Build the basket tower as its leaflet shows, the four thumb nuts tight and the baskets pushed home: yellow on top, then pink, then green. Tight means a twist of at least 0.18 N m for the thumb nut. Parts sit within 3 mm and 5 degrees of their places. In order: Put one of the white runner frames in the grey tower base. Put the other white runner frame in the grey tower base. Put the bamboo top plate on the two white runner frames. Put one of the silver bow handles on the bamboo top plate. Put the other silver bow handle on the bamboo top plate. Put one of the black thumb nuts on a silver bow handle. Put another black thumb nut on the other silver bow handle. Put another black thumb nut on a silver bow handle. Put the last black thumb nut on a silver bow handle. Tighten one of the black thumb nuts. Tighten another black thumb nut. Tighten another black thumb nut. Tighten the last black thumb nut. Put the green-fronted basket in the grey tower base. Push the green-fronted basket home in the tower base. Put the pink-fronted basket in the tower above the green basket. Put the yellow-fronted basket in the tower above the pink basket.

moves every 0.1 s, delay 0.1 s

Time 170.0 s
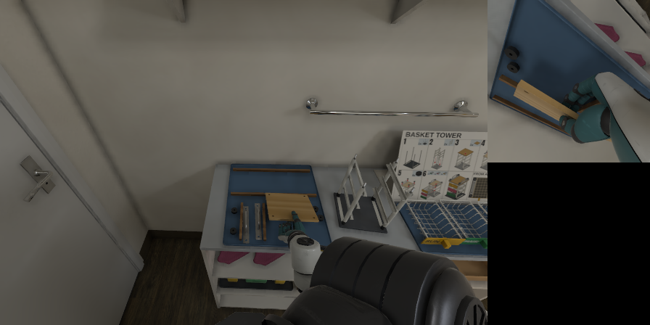C543 R541670363504500600493600501005t516543622i523563625m506564624r490544555l478542550e584614262 E457543

R490483500510501501500
R485476507508501501500
R480469514
R477464519503500500500
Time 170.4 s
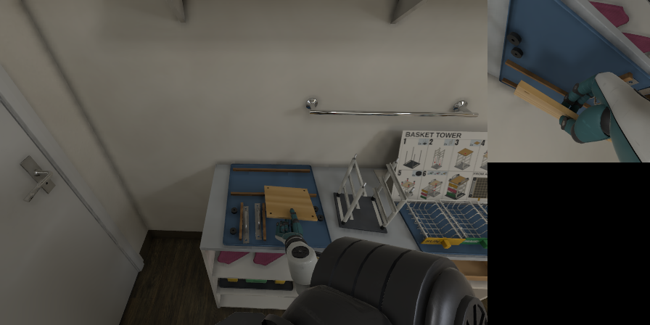C543 R538664363506486599490598515005t516543623i523563625m506564624r490544555l478542550e582615260 E457543

R475461521
R473459522
R474459522500499500500t502511496
R474458521500498500500
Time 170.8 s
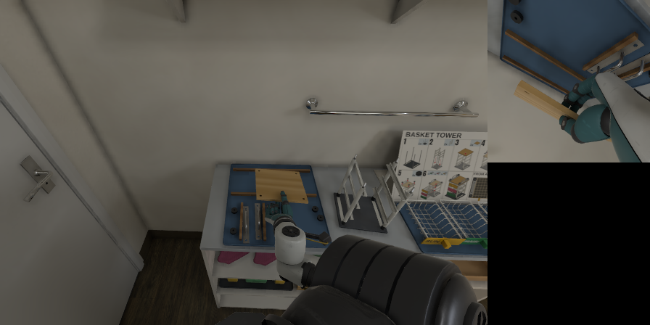C543 R529649371506483598490598517005t516543623i523563625m506564624r490544555l478542550e579618266 E457543

R475458520500498500500
R476458519501498500500
R477459517501497500500
R480462514501497500500
